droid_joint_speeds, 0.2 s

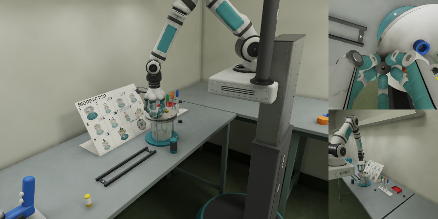R joints -38 35 117 0 28 167, 424 287 183, 0 0 -100, -62 -78 0, 25, tips 0 -21 147, 19 -7 146, 12 16 146, -12 16 146, -19 -6 147. Torso joints 859. Base. Camera -311 1147 673, 57 -73 -38, -79 -61 -4

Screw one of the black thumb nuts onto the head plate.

[0.01, 0.00, -0.01, 0.01, 0.02, -1.78, 0.84, 0.000, -0.008, -0.001, 0.007, -0.004, 0.004, 0.000, 0.000, 0.000, -0.007, 0.002, -0.002, -0.005, -0.003, -0.001, 0.000, 0.000, 0.000, 0.00]
